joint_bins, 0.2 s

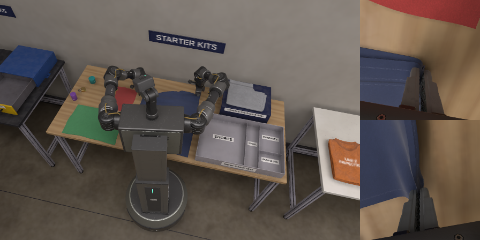R joints 94 30 -121 75 -59 4 -122, 630 -318 63, 13 -3 -99, 98 -18 13, 3. L joints 90 10 -120 74 -57 2 56, 612 132 34, 12 -2 -99, 98 -17 12, 5. Torso joints 752. Base. Camera -801 -118 1681, 58 -3 -81, 2 -100 5

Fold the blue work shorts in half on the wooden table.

137 140 132 164 125 106 145 0 132 139 131 155 131 106 140 10 128 128 128 128
